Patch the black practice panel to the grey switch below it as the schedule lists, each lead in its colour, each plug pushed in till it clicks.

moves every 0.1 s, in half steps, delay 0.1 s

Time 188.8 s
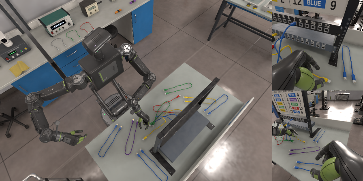C560 R395759315540576551579500439014t515527624i515568626m506543574r490541566l478539560e313726366 L500796338487576437402500520014t515473624i515433626m507457575r490459566l478461560e519775441

L536460584500516500500
L541480591502518500500
L542494595502520500500
L542502595500520500500e540472623
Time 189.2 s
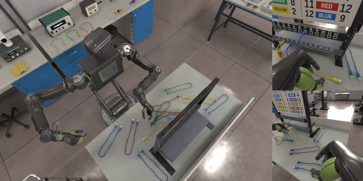C560 R395759315540576551579500439014t515527624i515568626m506543574r490541566l478539560e313726366 L508789356480577439405500531014t515473624i515433626m507457575r490459566l478461560e530772462

L540500595500520500500e534460624
L540492595500518500500e526450625
L541480593500518500500e518438622
L539472591500520500500e508426621
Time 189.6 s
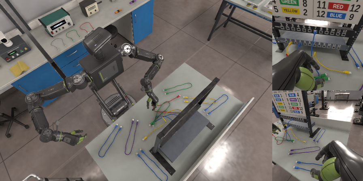C560 R395759315540576551579500439014t515527624i515568626m506543574r490541566l478539560e313726366 L517788376472577443410500544014t515473624i515433626m507457575r490459566l478461560e536762489

L539468591500520500500e496416617
L539466591500518500500
L539466591502518500500
L541466591502518500500
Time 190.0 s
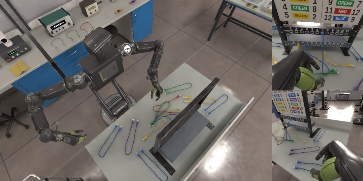C560 R395759315540576551579500439014t515527624i515568626m506543574r490541566l478539560e313726366 L525781396464577447417500556014t515473624i515433626m507457575r490459566l478461560e533743514

L541466589500518502500
L539468587500518502500
L536470582500516500500
L535470576500516500500e452452549
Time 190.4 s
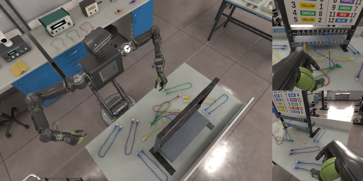C560 R395759315540576551579499439014t515527624i515568626m506543574r490541566l478539560e313726366 L533774415458577452425500567014t515473624i515433626m507457575r490459566l478461560e523725530

L537470576502516500500e456470540
L538468583502518500500e456480536
L537468587500518502500
L537464587500520502500
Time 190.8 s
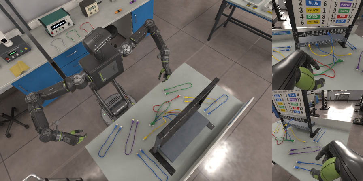C560 R395759315540576551579499439014t515527624i515568626m506543574r490541566l478539560e313726366 L541767433453577458433500575014t515473624i515433626m507457575r490459566l478461560e513720539

L537466587500520502500
L536468582500518500500
L530474567500516500500
L519482545502512500500
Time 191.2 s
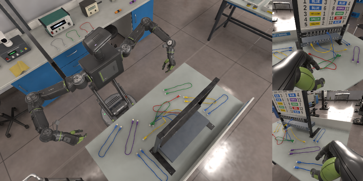C560 R395759316540577551579499439014t515527624i515568626m506543574r490541566l478539560e313726366 L549760451448577463444501583014t515473624i515433626m507457575r490459566l478461560e509719542

L511490524
L505496509
hold
hold
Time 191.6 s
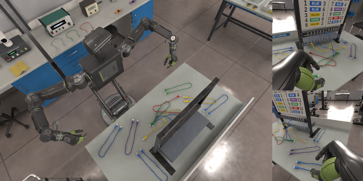C560 R395759316540577551579499439014t515527624i515568626m506543574r490541566l478539560e313726366 L551758456446577466447500585014t515473624i515433626m507457575r490459566l478461560e509719542

hold
hold
L500502498
L501502496
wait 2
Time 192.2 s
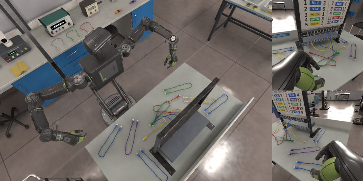C560 R395759316540577551579499439014t515527624i515568626m506543574r490541566l478539560e313726366 L551759456446577466447500585014t515473624i515433626m507457575r490459566l478461560e509720542

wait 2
R502498500
R504496501500498502500
R508494499497496504500
R510492500497494504500e508492487
R514490500497492506500e508488487
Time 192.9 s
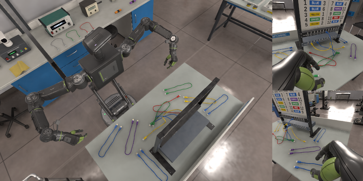C560 R396758316537578551580500441014t515527624i515568626m506543574r490541566l478539560e314726364 L551759456446577466447500585014t515473624i515433626m507457575r490459566l478461560e509719542

R518488501495492505500e510484485
R522488501495490505500e513490480
R524486504495488507500e516496476
R528486504495488507500e518494474
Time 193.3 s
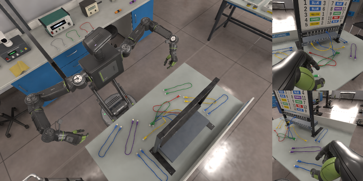C560 R400756316530581551584502446014t515527624i515568626m506543574r490541566l478539560e317724360 L551759456446577466447500585014t515473624i515433626m507457575r490459566l478461560e509719542

R532488505495488507500e520494473
R533488507495486505500e523498471
R535488509495486503500e525502469
R535490509497486504500e525506471
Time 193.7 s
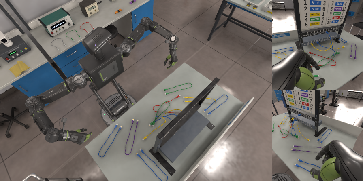C560 R406753317521584550589504455014t515527624i515568626m506543574r490541566l478539560e321723354 L551759455446577466447500585014t515473624i515433626m507457575r490459566l478461560e509719542

R535490509497486504500e527510472
R535492511498486502500e527518472
R533494511498488500500
R529494510498490498500
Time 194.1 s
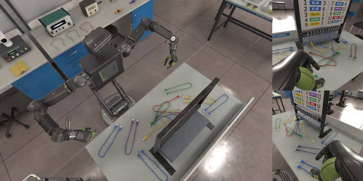C560 R414752320514585550593505464014t515527624i515568626m506543574r490541566l478539560e327727347 L551759455446577466447500585014t515473624i515433626m507457575r490459566l478461560e509719542

R525496510499490496500e519526483
R521498509501492496500
R513500506503496494500
R506498503503500494500
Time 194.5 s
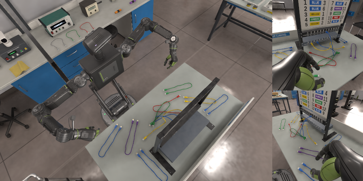C560 R419751322513585551595503470014t515527624i515568626m506543574r490541566l478539560e330731344 L551759455446577466447500585014t515473624i515433626m507457575r490459566l478461560e509720542

R500502500503502494500e493494509
R494504499505504493500e486482514
R486506496505508493500
R477508492505510495500e503600507
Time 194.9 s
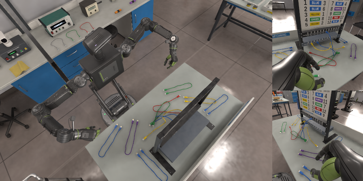C560 R419752321519583553595499468014t515527624i515568626m506543574r490541566l478539560e327727347 L551758455446577466447500585014t515473624i515433626m507457575r490459566l478461560e509719542

R471510490505512495500
R462512486507516495500
R457512487507516497500
R461510490505516497500
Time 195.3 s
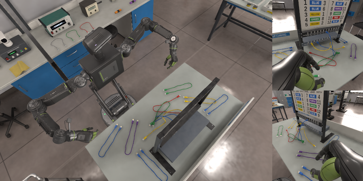C560 R413754319526580554591497460014t515527624i515568626m506543574r490541566l479539560e322721353 L551759455446577466447500585014t515473624i515433626m507457575r490459566l478461560e509719542

R459510488504516499500
R457510489504516499500
R459510492504516501500
R460510494504514501500
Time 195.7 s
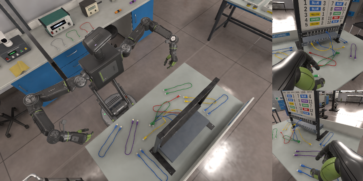C560 R404757317534578553586498449014t515527624i515568626m506543574r490541566l479539560e318714360 L551759455446577466447500585014t515473624i515433626m507457575r490459566l478461560e509719542

R464508495504512501500
R468506495502512502500
R472506496502510502500
R480504497502506500500
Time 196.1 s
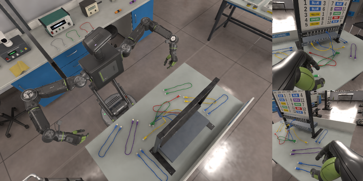C560 R397758316538577551580500441014t515527624i515568626m506543574r490541566l479539560e316711365 L551759456446577466447500585014t515473624i515433626m507457575r490459566l478461560e509719542

R486502498502504500500
hold
hold
hold
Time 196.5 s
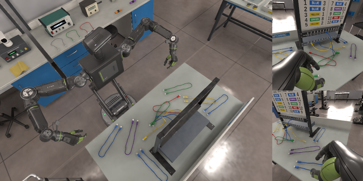C560 R395759316539576551579500439014t515527624i515568626m506543574r490541566l479539560e316710366 L551759456446577466447500585014t515473624i515433626m507457575r490459566l478461560e509719542

hold
R500498498
hold
R500500498
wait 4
L499498496500502500500
L497496491502504500500
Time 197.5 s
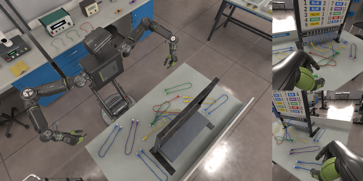C560 R395759315539576551579500439014t515527624i515568626m506543574r490541566l479539560e316710366 L551759455446577466447500585014t515473624i515433626m507457575r490459566l478461560e509720542

L498494488502506498500
L498494484503508496500e514496490
L495492481505510497500e516490486
L493492477504510499500e519492485
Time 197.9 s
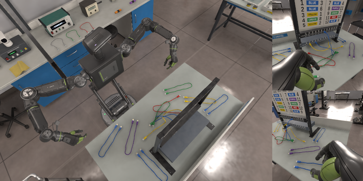C560 R395759315539576551579500439014t515527624i515568626m506543574r490541566l479539560e316710366 L550758453446579470451499587014t515473624i515433626m507457575r490459566l478461560e512719539

L492492472505512497500e523498481
L491490468505514497500e525506482
L487490466503514496500e528508478
L487490466503514496500e526504478
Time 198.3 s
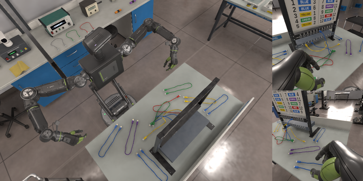C560 R395759315539576551579500439014t515527624i515568626m506543574r490541566l479539560e316710366 L548756447445581478460497592014t515473624i515433626m507457575r490459566l478461560e517719535

L485494465503516496500e528508474
R500498500 L485494465502516498500e528516474
L485494467500514498500e526524476
L484494469498512500500e524530475
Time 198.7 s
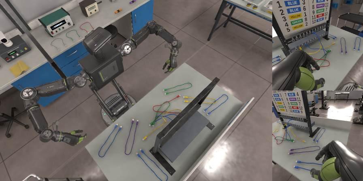C560 R395759315539576551579500439014t515527624i515568626m506543574r490541566l479539560e316711366 L545755440445582486471496596014t515473624i515433626m507457575r490459566l478461560e523723530

L486494472498510500500e520534477
L489496476498508500500e519534481
Re498500500 L491496482496506501500e515536484
Re500500500 L494498489496504501500e508542487
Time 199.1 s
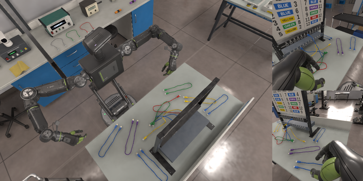C560 R395759315539576551579500439014t515527624i515568626m506543574r490541566l479539560e316711366 L542754434444582489478498597014t515473624i515433626m507457575r490459566l478461560e527730525

L497502495495502503500e503546492
L502498502493498503500e499544496
L505500509493494503500e494546499
L508502515495492503500e490546502
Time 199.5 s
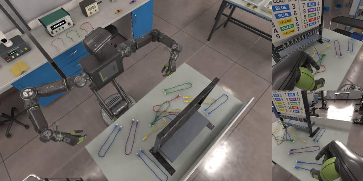C560 R395759315539576551579500439014t515527624i515568626m506543574r490541566l479539560e316711366 L542754433442580486478501598014t515473624i515433626m507457575r490459566l478461560e527740524

L511504524495490503500e485544506
L514504528495488503500e480540511
L515506535497486504500e478536513
L517506537500484502500e478532513
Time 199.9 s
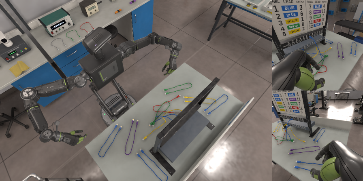C560 R395759315539576551579500439014t515527624i515568626m506543574r490541566l479539560e316710366 L544755438441578478470504595014t515473624i515433626m507457575r490459566l478461560e523750526

L516508539500484502500e478526513
R500498500 L516508541502484502500e475522516
L514506543502486502500e475518516
L512506540502486502500e475514516
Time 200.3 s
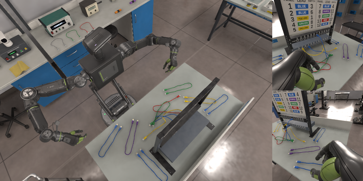C560 R395759315539576551579500439014t515527624i515568626m506543574r490541566l479539560e316711366 L548757446443577471458503591014t515473624i515433626m507457575r490459566l478461560e517755530

L510506538502486502500e478512515
L509504534502488502500e482506513
L508504528502490500500
L507502521504494501500
